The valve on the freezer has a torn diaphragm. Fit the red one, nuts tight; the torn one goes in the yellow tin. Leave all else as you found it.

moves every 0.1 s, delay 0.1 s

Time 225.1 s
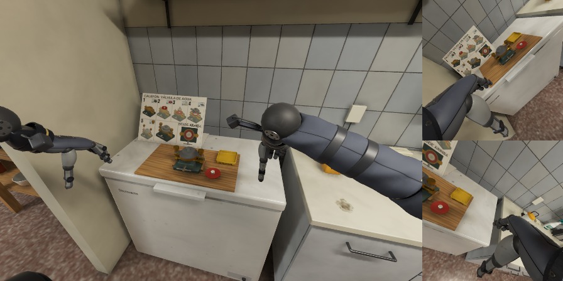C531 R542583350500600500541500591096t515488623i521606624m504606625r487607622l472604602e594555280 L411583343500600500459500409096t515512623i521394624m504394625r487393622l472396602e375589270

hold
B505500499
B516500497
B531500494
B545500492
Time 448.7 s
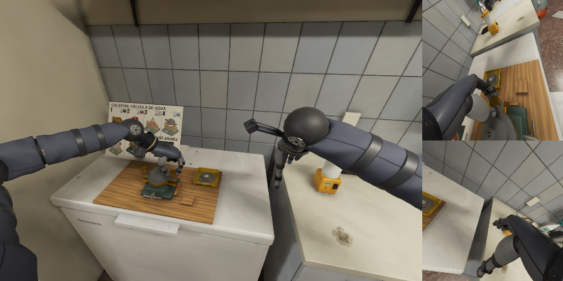C531 R551583344500600500541500591096t515488623i521606624m504606625r487607622l472604602e603556274 L463610373499600500403499474019t516471624i524437626m506436625r490458556l478458551e388554309

L500500501500554500500
L500500501499556500500e544499535
L500501501499557500500
L500500500499550500500
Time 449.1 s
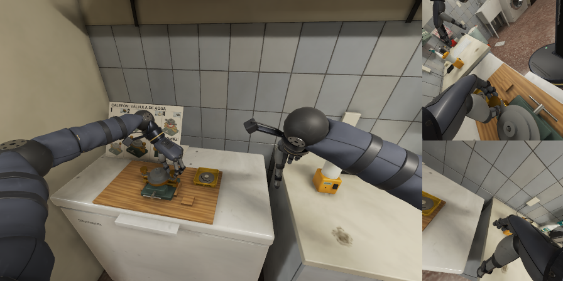C531 R551584344500600500541500591096t515488623i521606624m504606625r487607622l472604602e603556274 L463611373500600501413500549019t516470624i524437626m506436625r490458556l478458551e403556322

L500500500499540500500t499484495i498510497m500509497r500499499e535499518
L500500500499525500500
L500500500499511501500
hold
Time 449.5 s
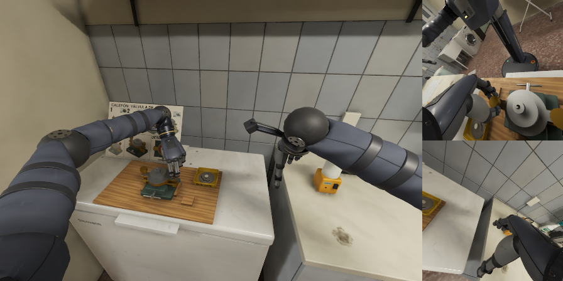C531 R551583344500600500541500591096t515488623i521606624m504606625r487607622l472604602e603556274 L463610373501600500455500589019t515470624i524437626m507436625r490458556l478458551e417555330

L500500500500500500500
hold
Lt500485495i499509497
Lt500492498i499504499m500504499
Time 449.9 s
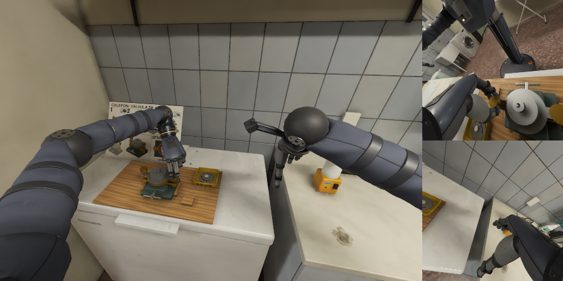C531 R551583344500600500541500591096t515488623i521606624m504606625r487607622l472604602e603556274 L463610373501600500457500590019t514471624i524437625m507436626r490457556l478458551e418555330

L500499500t500501500i500499500m500499500
L500498500500494500500t500501500i500498500m500498500
L500497500500485500500t500502500i500497500m500497500
L500497500500472500500t500503500i500497500m500497500
L500498499500459500500t500503500i499497500m500497500e466499482
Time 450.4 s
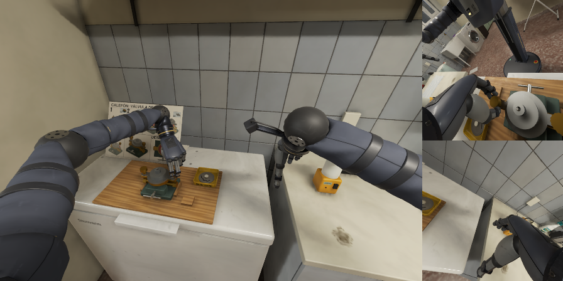C531 R551583344500600500541500591096t515488623i521606624m504606625r487607622l472604602e603556274 L463609373500600500444500583024t514473624i524434626m507433626r490457556l478458551e415555329

L499500499500450500500i500497500r500501502l500501501
L499500499500446500500r500503503l500500503
L500500499500446500500r500502506l500501503e460499467
L500499500500448499500i500501500r500501504l501502506
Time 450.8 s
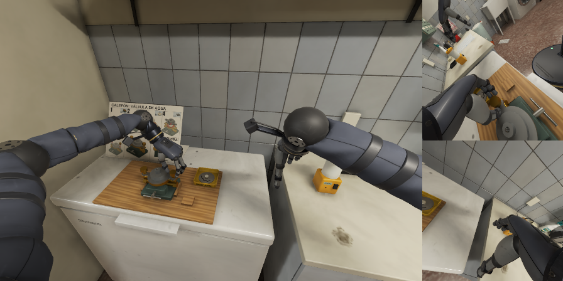C531 R551583344500600500541500591096t515488623i521606624m504606625r487607622l472604602e603556274 L463610373499600500403499523030t514475624i524430626m507431626r490460558l478459553e399556319

L501499500500451499500i500501500r500500503
L501500499500456500500r500499504l500500503
L501500499501460500500r500500504l500500502
L500500500500461500500
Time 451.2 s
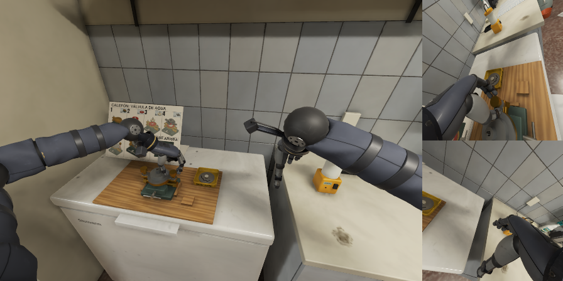C531 R551583344500600500541500591096t515488623i521606624m504606625r487607622l472604602e603556274 L463610373499600500411499455029t514475624i524431626m507430626r490460563l478460558e387555308

L500499500500461499500r500500502
L500500500500460500500e500496499
L500500500500459500500
L501499501500457500500
